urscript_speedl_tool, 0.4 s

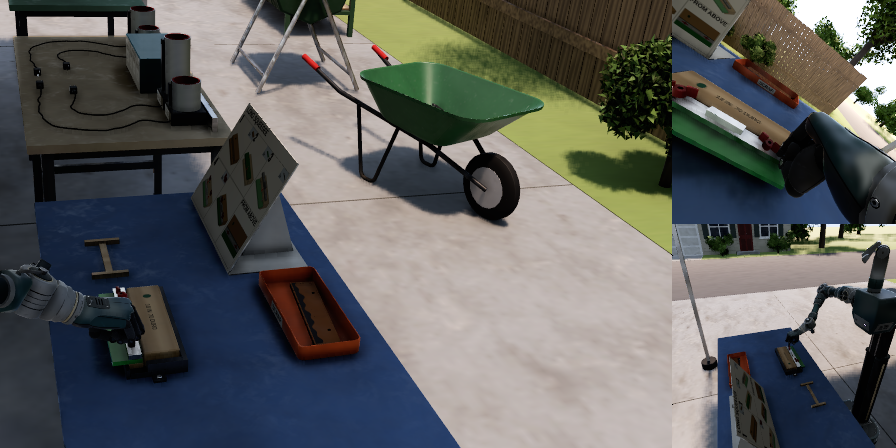R -309 944 1391, 29 94 19, 89 -34 30, 0, tips 21 44 80, 17 52 126, 6 43 75, -10 40 67, -22 39 60. Base. Camera 999, 4 43 90, 100 -8 0

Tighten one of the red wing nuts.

speedl(in_tool([0.031, 0.036, -0.056, 0.00, 0.00, 0.00]), a=5)
rq_move(255)
set_thumb([0.000, 0.000, 0.000])
set_index([0.002, -0.003, -0.003])
set_middle([0.000, 0.000, 0.000])
set_ring([0.000, 0.000, 0.000])
set_little([0.000, 0.000, 0.000])
set_base([-0.001, 0.000, 0.000])
